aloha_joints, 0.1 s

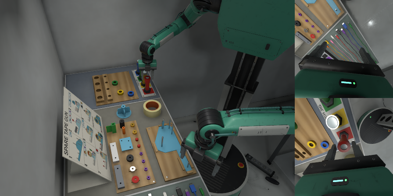R joints -51 28 31 120 41 -81 -46, 168 -518 117, -1 0 -100, -61 79 1, 52. L joints 72 15 -87 73 74 -83 59, 651 32 253, 0 0 -100, 0 100 0, 110. Torso joints 930. Base. Camera 1105 118 929, -62 -42 -66, -57 82 1
[1.257, 0.266, -1.527, 1.280, 1.290, -1.449, 1.026, 1.00, -0.884, 0.488, 0.539, 2.098, 0.720, -1.419, -0.810, 0.47, 0.930, 0.000, 0.000, 0.000]

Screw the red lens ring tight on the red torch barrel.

[1.257, 0.267, -1.526, 1.282, 1.290, -1.449, 1.027, 1.00, -0.967, 0.610, 0.494, 2.096, 0.785, -1.315, -1.150, 0.47, 0.930, 0.000, 0.000, 0.000]
